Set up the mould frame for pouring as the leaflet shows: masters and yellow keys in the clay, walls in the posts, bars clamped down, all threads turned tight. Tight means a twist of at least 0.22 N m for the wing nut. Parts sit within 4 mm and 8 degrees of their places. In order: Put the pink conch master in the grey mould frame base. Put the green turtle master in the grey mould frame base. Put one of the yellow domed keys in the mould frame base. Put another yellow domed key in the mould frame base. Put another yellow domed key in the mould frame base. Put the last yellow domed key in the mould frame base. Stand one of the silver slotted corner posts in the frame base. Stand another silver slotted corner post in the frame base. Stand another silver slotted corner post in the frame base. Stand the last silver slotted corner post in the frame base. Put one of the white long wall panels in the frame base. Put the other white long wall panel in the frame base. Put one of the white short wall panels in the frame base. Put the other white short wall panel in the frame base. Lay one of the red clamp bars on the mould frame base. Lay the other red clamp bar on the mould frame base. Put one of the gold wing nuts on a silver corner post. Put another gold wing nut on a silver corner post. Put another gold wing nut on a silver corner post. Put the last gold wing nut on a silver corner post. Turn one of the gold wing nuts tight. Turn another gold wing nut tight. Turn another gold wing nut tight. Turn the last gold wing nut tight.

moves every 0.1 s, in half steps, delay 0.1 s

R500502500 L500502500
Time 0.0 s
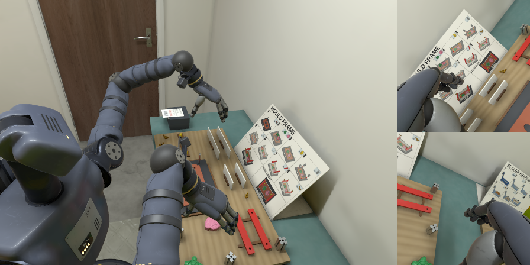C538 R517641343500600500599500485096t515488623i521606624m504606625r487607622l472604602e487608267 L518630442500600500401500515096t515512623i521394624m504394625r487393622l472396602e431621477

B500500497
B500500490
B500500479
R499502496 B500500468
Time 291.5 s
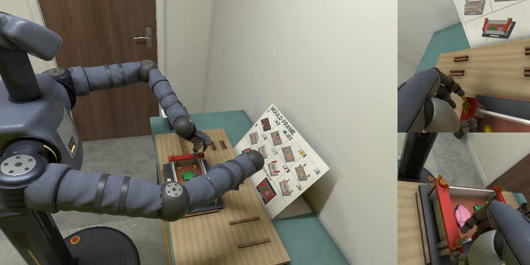C538 R529684399500600500411500547019t514523624i515571625m506544574r490540566l479539559e492626343 L516684450499600500439500421025t515476624i513415626m506457575r490460566l478461560e455614493

L496498508i502514500
Li502513500
R503504500 Li501507499
hold
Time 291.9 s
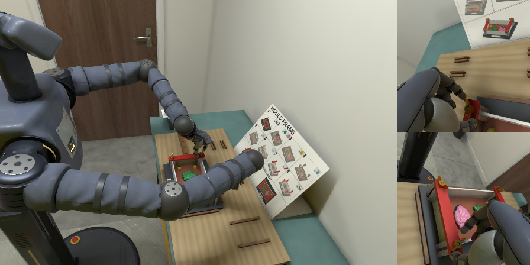C538 R528683400501600500411501547019t514523624i515570625m506544574r490540566l479539559e492626343 L515684452500600500439500421019t515476624i515428626m506457574r490460566l478461560e454614494

R500502500
hold
L497500500i500501500
hold
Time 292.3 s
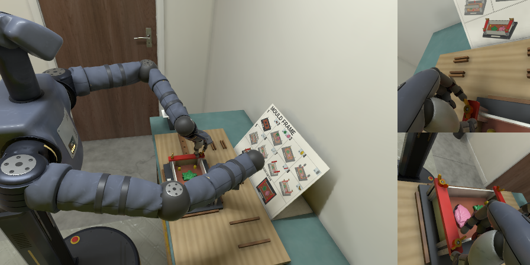C538 R528684400501600500411501546019t514523624i515570625m506544574r490540566l479539559e492626343 L515684452500600500439500421018t515476624i515429625m506457575r490460566l478461560e454614494

L500502500
Li500502500
hold
Rt501503500i500497500 Lt500497500i499500500
R500502500500494500500t500507500i500492500 L500502500500494500500t500495500i500499500
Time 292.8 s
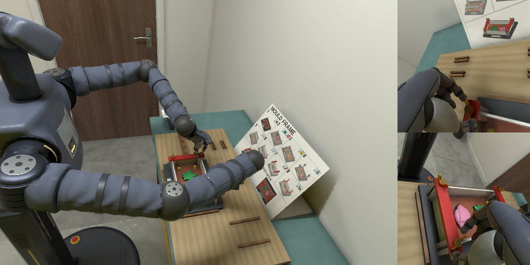C538 R528684400501600500411500546019t515523624i515570625m506544574r490540566l479539559e492626343 L515684452500600500439500421018t515476624i515430625m506457574r490460566l478461560e454614494

R500502500500490500500t501501500i500499500m500500499r500500499 L500502500500490500500
R498502501500488500500t500501500i500498500m499500500r500499500 L500502500500488500500t500499500i501502500m500500499r500500499
R500502500500488500500t500504500i500495500 L501502502500488500500l501500499e506494491
R500502500500486500500t500504500i500495500m500500501r500500501 L501502502500488500500i500502500m500500498r500500498
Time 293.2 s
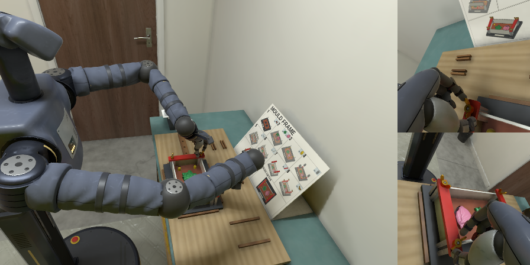C538 R528684400500600500408500540013t515527624i515566625m506544574r490540566l479539559e492626346 L515684452500600500445500417016t515474625i516430625m506457574r490460566l478461560e455614492

R500502500500486500500t500504500i500495500 L500502500500488500500t500498500i500502500
R500502500500488500500t500501500m501500500 L498502501500488500500l500500499
R500502500499488498500m500500498r500500499 L498502501500488500500i500502500
R500502500499486498500t500501500i500498500l500501499 L500502500500488500500t500498499
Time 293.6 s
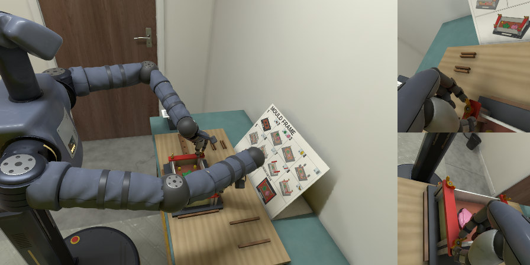C538 R528684400500600500405500531007t515531624i515561626m506544575r490540566l479539559e492625349 L515684452500600500452500412014t515474625i516432625m506457572r490460565l479461558e456614491

R500502500500486500500t500502500i500499500m499500500r501500500l500501500 L501502502500488500500
R500502500500490500500m500500501r500500501 L501502502500488500500t500498499i500502499
Ri500501500l501500501
Li499501500
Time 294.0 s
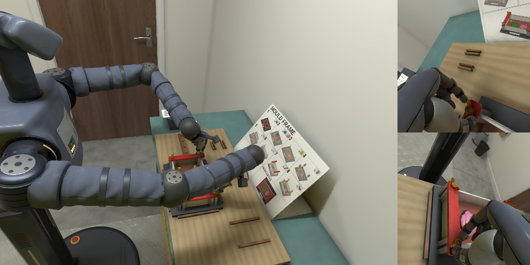C538 R528684400501600500403501523004t515532624i516560626m506544574r490540566l478540559e492625352 L515684452500600500460500408012t516472624i516434625m506457572r490460564l479461558e456615489

hold
hold
hold
R500502500501518502500 L501502502500518500500
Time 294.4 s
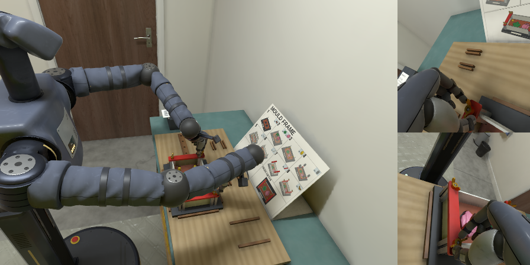C538 R528684400501600500403501523005t515533624i516561626m506544574r490540567l479539560e492625352 L515684452500600500460500408011t516472624i515434625m506457572r490460564l479461558e456615489

R500504500501538502500 L501502502502538499500
R500504500501548502500 L501500502502548499500
R500502500500552500500i500499499 L500502500500552500500
R500502500500554500500 L500502500500556500500e475482539
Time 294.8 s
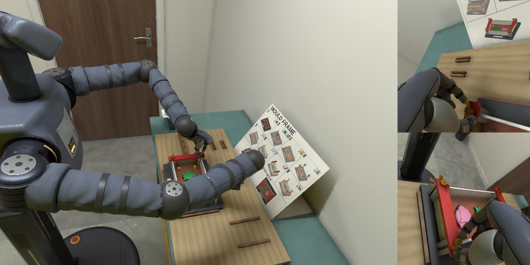C538 R528684400500600500415500553005t514532624i516561626m506544574r490540567l479539560e492627341 L516684452500600500433500426012t517472624i515434625m506457572r490460564l479461558e453614496

R500502500500554500500t501501500 L498502501500556500500
R500502500501554502500 L498502501500554500500
R499502498501554502500t502502500e492496433 L498502501500554500500
R500502500500554500500 L501502502499554498500
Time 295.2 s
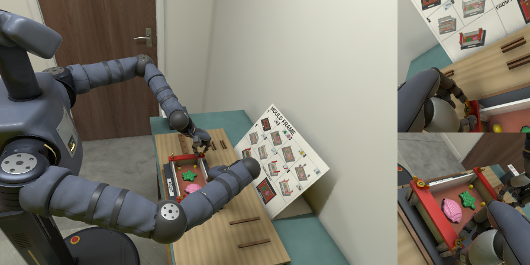C538 R528684400500600500443500582006t513532625i516561625m506544574r490540567l479539560e491628327 L516684452500600501409500459012t517472624i515434625m506457572r490460564l479461558e447612504

R500502500500554500500 L500500503499554498500
R500502500502554499500t503502500i499498500 L500500503500554500500
R499502498502554499500 L500502503500554500500
R499502498500554500500t504503499 L501502502498554501500e479476518
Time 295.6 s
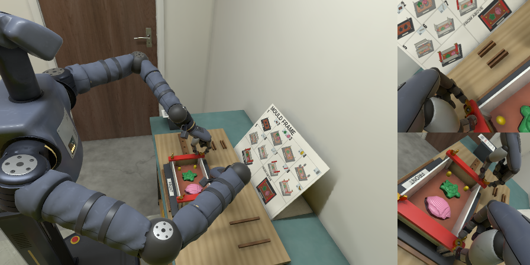C538 R528684400500600500480500598006t513532625i515561626m506544574r490540567l479539560e488627315 L516684452500600501400500498012t517472624i515434625m506457572r490460564l479461558e441611510

R498502501500554500500 L500502503498556501500
R498502501500554500500e490476467 L500502503500556500500
R499502498500556500500t505503499 L500502503500554500500
R499502498500556500500 L500502503498554501500
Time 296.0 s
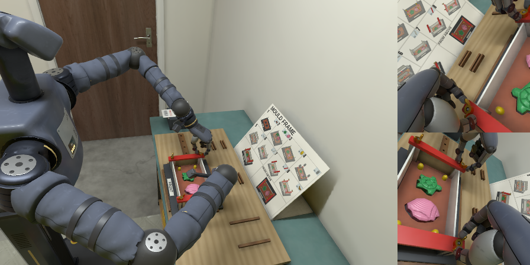C538 R528684400500600500520500598006t513532624i515561626m506544574r490540567l479539560e486623308 L516684452500600501407499538011t517471624i515434625m506457572r490460564l479461558e439607512

R497502500500554500500t506504499i500497499e498470487 L500502503497554500500
R498502501500554500500t507504500 L501500502499554498500
R498502501498554501500t508504500 L501502502500554500500
R498502501498556501500t509504500 L500502500500554500500
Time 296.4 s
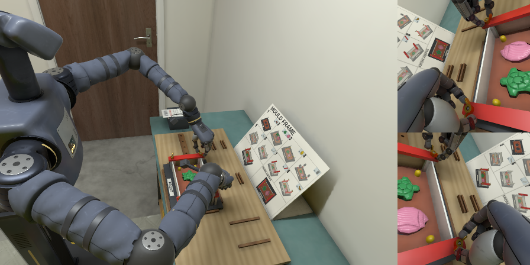C538 R528684399500600500557500582005t511532624i515562626m506544574r490540567l479539560e485619307 L516684452500600501429499571011t517471624i515434625m506457572r490460564l479461558e438611513

R498502501500556500500t510504500i500496499 L500502500497556500500
R500502500499560498500t511504499 L500500500497560500500
R500502500497562500500 L499500498498562501500e523528475
R498502501497560500500t513505499i500495499 L499502498498558501500
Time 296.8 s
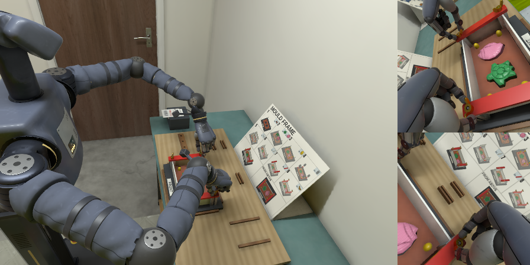C538 R528684400500600501586500552006t511532624i516562626m506544574r490540567l479539560e486621309 L516684452500600500466500594011t517471624i515433625m506457572r490460564l479461558e441619510

R498502501499554498500e513504533 L500502497498552501500
R497502500499546498500t514505499 L499500498500542500500
R497502500498538501500t515506499i499495498 L499500498500534500500
R498502501498530501500t516506499 L499502498500526500500
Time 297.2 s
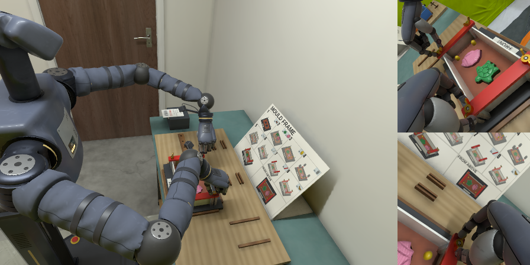C538 R528684400500600501598499521005t510532624i516562626m506544574r490540567l479539560e488622315 L516684452500600500498500600012t517472624i515433625m506457572r490460564l479461558e446623503

R498502501497522500500t517506499 L499502498500520500500
R497502500497514500500i499494498
Rt519506498
Rt519506498
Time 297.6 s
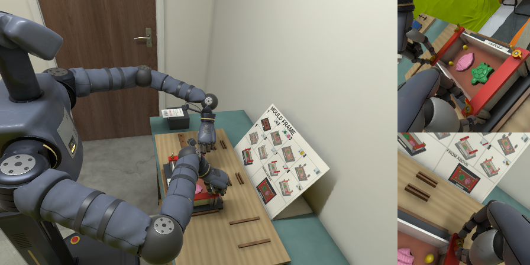C538 R528684400501600501599499512005t510532624i516562626m506544574r490540567l479539560e489623317 L516684452500600500506500600012t516472624i515434625m506457572r490460564l479461558e448623501

Rt520507498
Rt521507498
Rt522507498i499493498 L498500501500502500500
R498502501498488501500t522497498i497503499 L498500501500486500500e494486512
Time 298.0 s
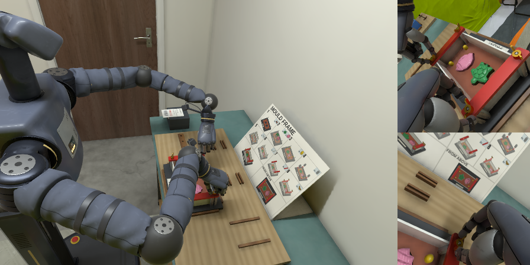C538 R528684399501600501599499512005t511532624i516562625m506544574r490540567l479539560e489623317 L516684452500600500507500600012t516472624i515434625m506457572r490460564l479461558e448623501

R498502501498460501500t523496498i497505499e493486475 L500502500500456500500t498501500i500499500m500500501r500500501l500500501
R496502501498438501500t523495498i498507499 L498502501502434499500t499503500i500497500m500500502
R495500504499426498500t520496498i497507499 L497502502502426499500t499504500r500500502
R501494502499440498500t501498500i498505500 L498492501499440498500i500498500r500500501l500500501
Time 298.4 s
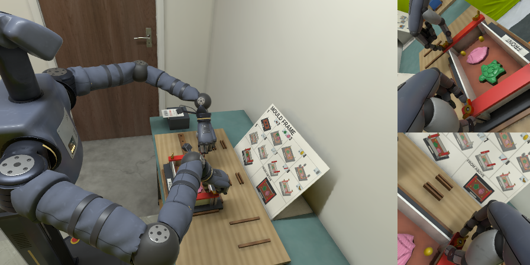C538 R527684400500600500586500551014t534526622i515568624m506544574r490540567l479539560e486621310 L516684452500600501465499594015t515475624i515431625m507457574r490460566l478461559e441619509

R504480499500470500500t488497502i500502501 L500478500497470500500
R505470496t485498502e498474491 L502468499
R502464496t487499501 L500462500500498500500
R498460494t492500500 L498454501500496500500
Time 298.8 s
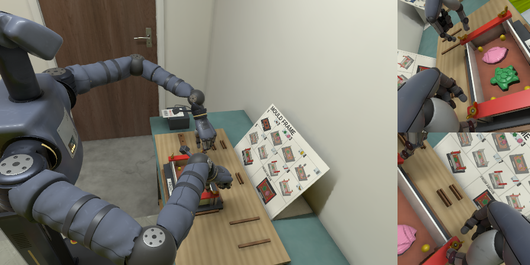C538 R528678399500600500578500562018t519524624i515570625m506544574r490540567l479539560e486617307 L516677452500600500453500588017t515476624i515431625m507457574r490460566l478461560e439614512

R497454490500502500500 L498450501500490500500e494462505
R499454478500504500500 L500448500500480500500
R498454461500504500500 L500454500500464500500
R497460442500506500500 L499468498500452500500
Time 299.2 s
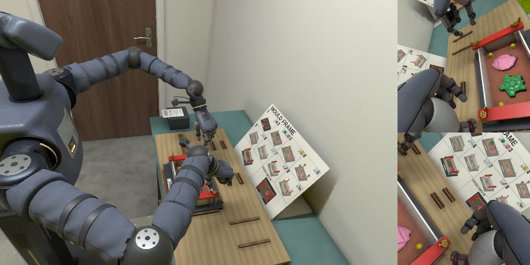C538 R528667395500600501580500560018t515524624i515570625m506544574r490540567l479539560e483612302 L516666452500600500439500579017t515476624i515431625m507457574r490460566l478461560e436606514

R495474424498510501500e463478438 L499486498500444500500
R494486409498512501500 L499498498500438500500
R494494402500512500500 L502500499500436500500e502440483
R494496399500512500500 L502500499500436500500
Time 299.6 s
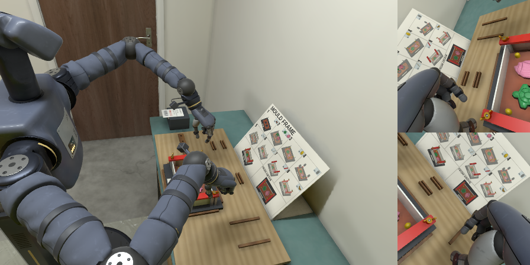C538 R526663376500600500584500553018t515524624i515570625m506544574r490540567l479539560e474610288 L516664452500600500411500546017t515476624i515431625m507457574r490460566l478461560e435595513

R493496398500514500500 L499502498500436500500
R492500406498512501500 L499502498500436500500
R493504415498510501500 L500500500500436500500
R495508434498508501500 L500502500500436500500
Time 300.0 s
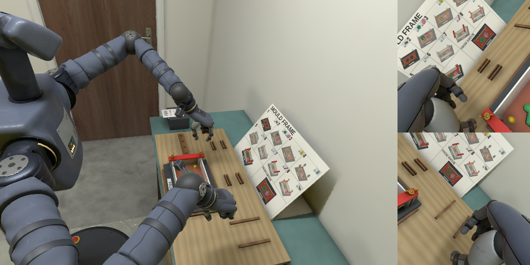C538 R525662355500600500589500546018t515524624i515570625m506544574r490540567l479539560e460611275 L515664452500600500400500500017t515476624i515431625m507457574r490460566l478461560e438590508

R496516455500506500500 L502504499500436500500e531486464
R500516477 L502504499500438500500
R501510492 L500502500500438500500
L498504501500436500500e533494455
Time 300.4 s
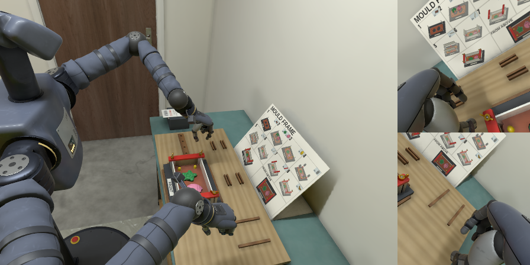C538 R524665349500600500590499543018t515524624i515570625m506544574r490540567l479539560e456612272 L516664452501600500411500455017t515476624i515431625m507457574r490460566l478461560e445589501

L500502500501436502500
L500502500501438502500
L499502498500438500500e529500453
L500502500500438500500
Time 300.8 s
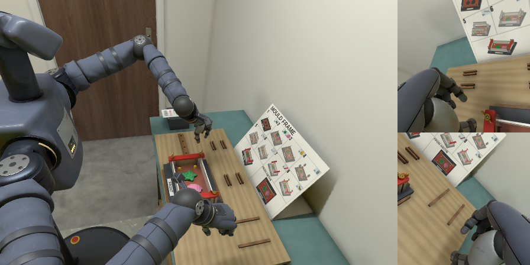C538 R524665349500600500590500543018t515524624i515570625m506544574r490540567l479539560e456612272 L515664452500600500441500419017t515476624i515431625m507457574r490460566l478461560e452589490

L500502500500438500500
L500504500500438500500
L500502500500438500500e523512457
L500506500501438502500
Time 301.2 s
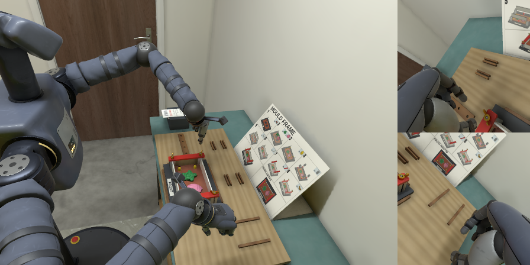C538 R524665349500600500590500543018t515524624i515570625m506544574r490540567l479539560e456612272 L516664452501600500485500401017t515476624i515431625m507457574r490460566l478461560e458592481

L500514500501438502500
L499536498500448500500
L498562501500460500500
L498568501500476500500e511540482
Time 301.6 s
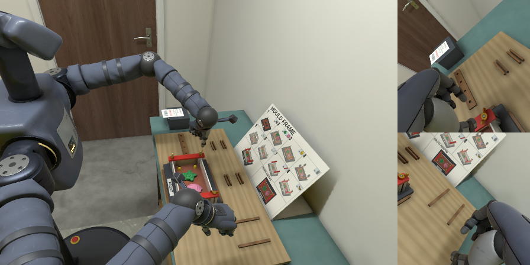C538 R524665349500600500590500543018t515524624i515570625m506544574r490540567l479539560e456612272 L515671452500600500524500403017t515476624i515431625m507457574r490460566l478461560e462601474

L501556502500490500500e504526489
L500534500e502514496
Le502504499
hold
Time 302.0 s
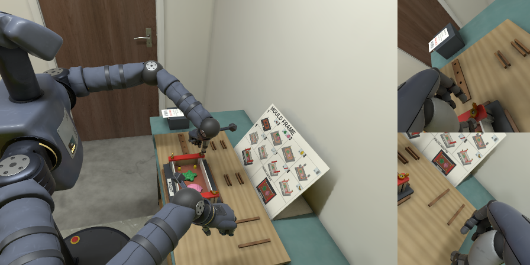C538 R524665349500600500590500543018t515524624i515570625m506544574r490540567l479539560e456612272 L515679452500600500528500404017t515476624i515431625m507457574r490460566l478461560e463605472

hold
hold
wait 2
R500502500 L503502500
hold
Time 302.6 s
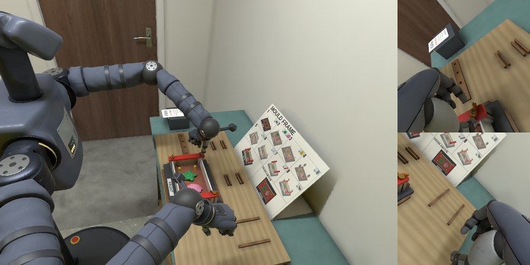C538 R524665349500600500590500543018t515524624i515570625m506544574r490540567l479539560e456612272 L516679452500600500528500404017t515476624i515431625m507457574r490460566l478461560e463605472

hold
hold
L495500486
L492500476
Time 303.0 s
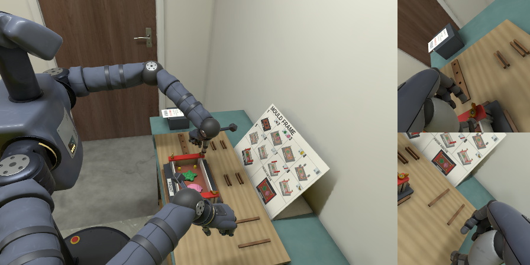C538 R524665349500600500590500543018t515524624i515570625m506544574r490540567l479539560e456612272 L515679451500600500528500404017t515476624i515431625m507457574r490460566l478461560e463605472

L493508480
L497520490
L498524497
L500524500
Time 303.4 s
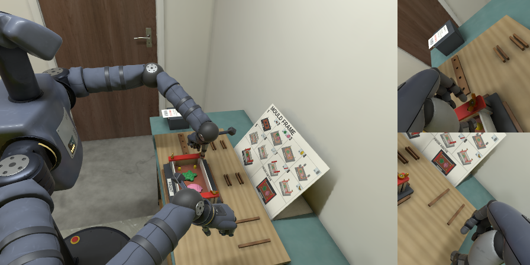C538 R524665349500600500590500543018t515524624i515570625m506544574r490540567l479539560e456612272 L514682448500600500528500404017t515476624i515431625m507457574r490460566l478461560e464607470

L505514504
L509506506
L512502506
L512502503
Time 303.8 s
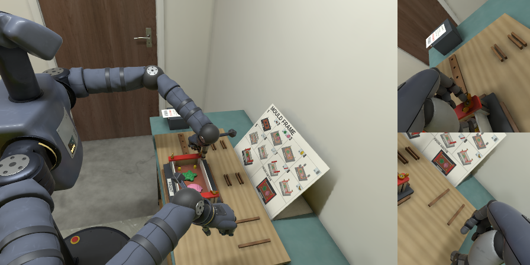C538 R524665349500600500590500543018t515524624i515570625m506544574r490540567l479539560e456612272 L516683449500600500528500404018t515476624i515430626m507457574r490460566l478461560e464609469

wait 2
L503502500
hold
Li501502499
hold
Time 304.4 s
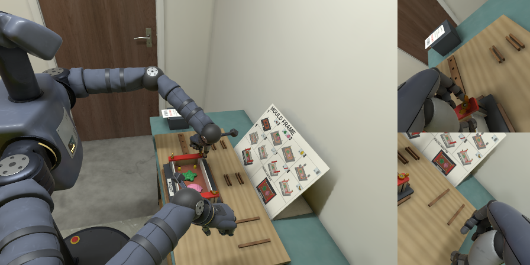C538 R524665349500600500590500543018t515524624i515570625m506544574r490540567l479539560e456612272 L517683449500600500528500404018t515476624i514429626m507457574r490460566l478461560e464609469

L506504498i501503499
L510502497i501503500
L512502496
L512502496i501504500
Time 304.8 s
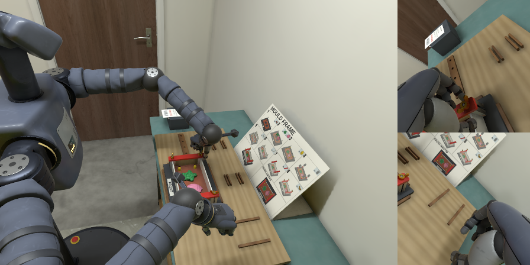C538 R524665349500600500590500543018t515524624i515570625m506544574r490540567l479539560e456612272 L518684449500600500528500404019t515476624i515428625m507457574r490460566l478461560e464610467

Li501505500
Li501506499
Li501506499
hold
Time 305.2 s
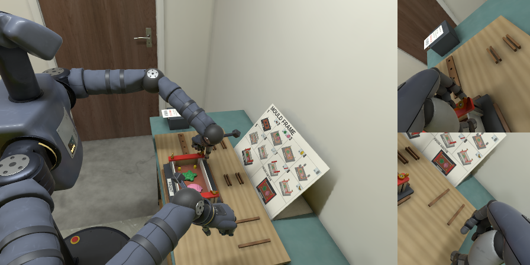C538 R524665349500600500590500543018t515524624i515570625m506544574r490540567l479539560e456612272 L519684449500600500528500404019t515476624i515429626m507457574r490460566l478461560e465610466

Li500506499
L502502496
L505502494
L506502491i501506499
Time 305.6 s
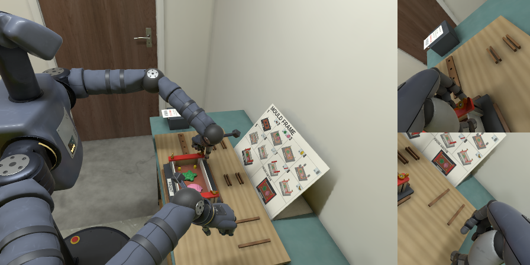C538 R524665349500600500590500543018t515524624i515570625m506544574r490540567l479539560e456612272 L519684449500600500528500404018t515476624i515429625m507457574r490460566l478461560e465610466

L506502488
L505502486i501507499
hold
hold
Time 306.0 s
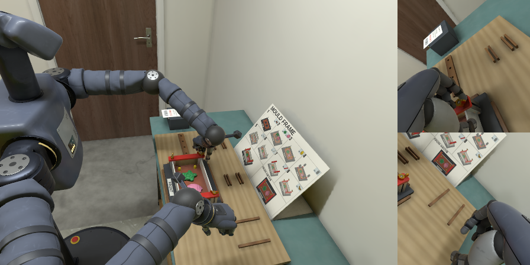C538 R524665349500600500590500543018t515524624i515570625m506544574r490540567l479539560e456612272 L520684447500600500528500404018t515476624i515430625m507457574r490460566l478461560e465611464

hold
hold
hold
L498502491e502506499
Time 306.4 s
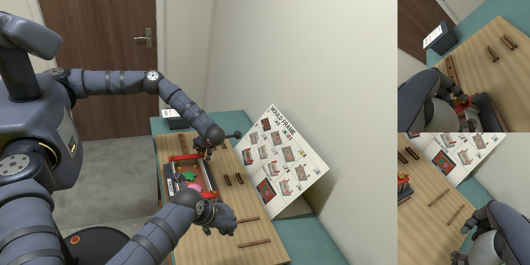C538 R524665349500600500590500543018t515524624i515570625m506544574r490540567l479539560e456612272 L521684447500600500528500404017t515476624i515431625m507457574r490460566l478461560e465611464

L499502488e502510499
L498502487e500506500
L495500486e502504499
Li500504499e502502499
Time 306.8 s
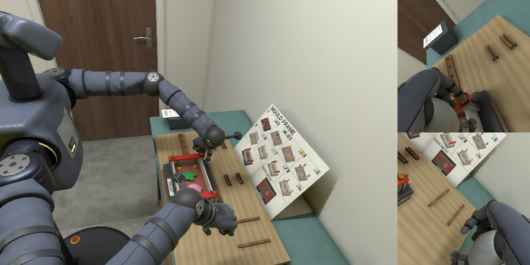C538 R525665349500600500590500543018t515524624i515570625m506544574r490540567l479539560e456612272 L520684445500600500528500404017t515476624i516432625m507457574r490460566l478461560e465613464

hold
L498502497i499502500
Li499501500
Li499500500
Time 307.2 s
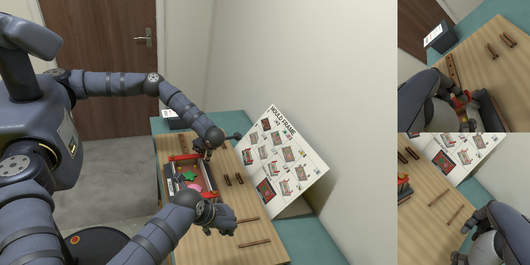C538 R524665349500600500590500543018t515524624i515570625m506544574r490540567l479539560e456612272 L520684445500600500528500404016t515476624i515433625m507457574r490460566l478461560e465613464

hold
hold
L495502496i500499500
L492502493
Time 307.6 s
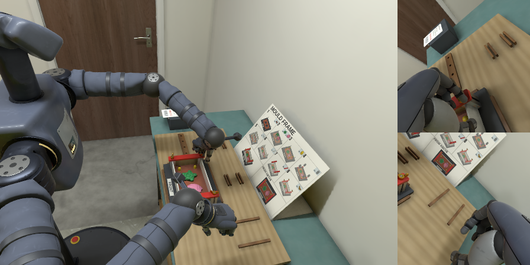C538 R525665349500600500590500543018t515524624i515570625m506544574r490540567l479539560e456612272 L520684444500600500528500404017t515476624i515432625m507457574r490460566l478461560e465613464

L490502493
L488502494i499499500
hold
hold
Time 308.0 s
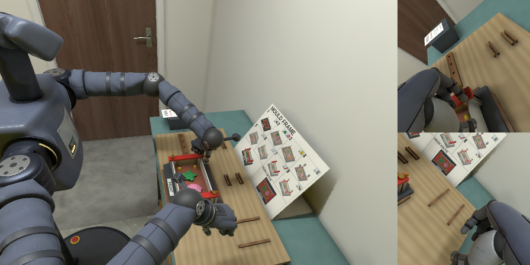C538 R525665349500600500590500543018t515524624i515570625m506544574r490540567l479539560e456612272 L518684443500600500528500404017t515476624i516431625m507457574r490460566l478461560e465613464

L497500500
hold
Li498499500
hold
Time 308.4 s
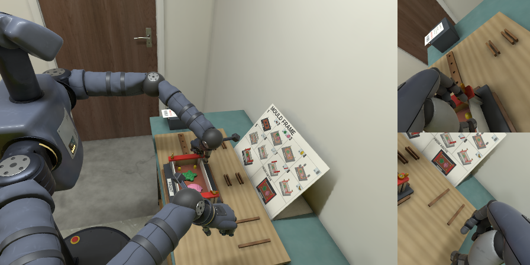C538 R525665349500600500590500543018t515524624i515570625m506544574r490540567l479539560e456612272 L518684443500600500528500404017t515476624i516431625m507457574r490460566l478461560e465613464

L493500500i498498500
L487502500
L486502501
L486502501
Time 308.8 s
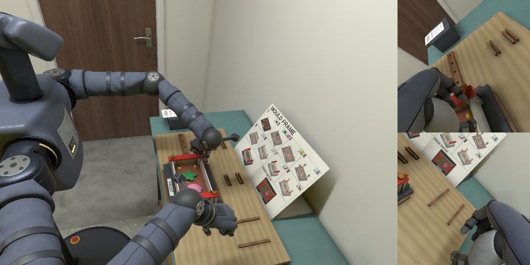C538 R525665349500600500590500543018t515524624i515570625m506544574r490540567l479539560e456612272 L517684443500600500528500404017t515476624i515431625m507457574r490460566l478461560e465613466

Li499498500
L494502502
hold
Li499496501
